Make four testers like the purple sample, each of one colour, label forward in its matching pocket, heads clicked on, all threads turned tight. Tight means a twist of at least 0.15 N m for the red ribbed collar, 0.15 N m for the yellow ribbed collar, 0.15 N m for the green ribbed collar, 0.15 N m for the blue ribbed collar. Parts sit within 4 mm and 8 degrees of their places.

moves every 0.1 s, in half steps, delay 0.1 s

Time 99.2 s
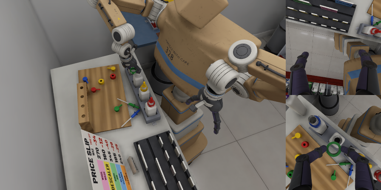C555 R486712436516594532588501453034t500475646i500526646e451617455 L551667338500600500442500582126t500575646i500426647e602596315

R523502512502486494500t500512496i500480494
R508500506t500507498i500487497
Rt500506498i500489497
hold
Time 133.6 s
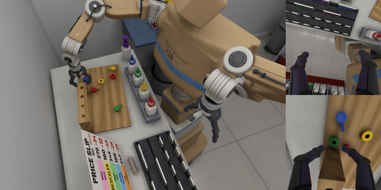C555 R408737429500600500593500536044t500469646i500530647e441641465 L548667330500600500442500582126t500575646i500426647e601597314

R502508501
R501520503
R501538503e497540492
R501548503t500505500i500495500e498554495 Le494500499
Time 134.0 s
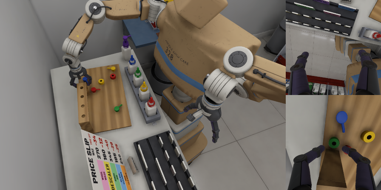C555 R408742428500600500593500536044t500469646i500530647e441645464 L548667330500600500443500582126t500575646i500426647e602598314

R503542503
R503528503t500505500i500495500
R504516502499500502500t500505500i500495500
Rt500505500i500495500
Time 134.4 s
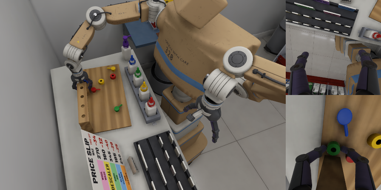C555 R408749429500600500593500536034t500475646i500525647e441651464 L548667330500600500442500582126t500575646i500426647e601597314

Rt500501500i500498500
Rt500506498i500490497
Rt500512495i500481493
Rt500516494i500477491
